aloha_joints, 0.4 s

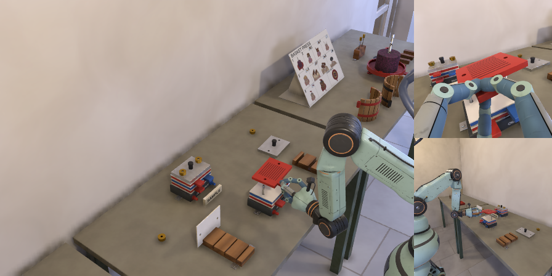R joints -19 48 136 39 -98 134, 510 17 151, 94 -34 0, -26 -73 -64, 5, tips 0 -8 145, 7 -1 140, -12 11 145. Torso joints 308. Base. Camera -99 1203 1269, 52 -64 -57, -78 -62 -2
[-0.328, 0.843, 2.375, 0.678, -1.714, 2.340, 0.03, 0.000, -0.008, 0.145, 0.007, -0.001, 0.140, -0.012, 0.011, 0.145, 0.308, 0.000, 0.000, 0.000]

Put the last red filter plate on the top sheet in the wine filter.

[-0.324, 0.871, 2.355, 0.676, -1.726, 2.414, 0.14, 0.000, 0.014, 0.130, -0.015, -0.009, 0.123, 0.017, -0.016, 0.118, 0.308, 0.000, 0.000, 0.000]
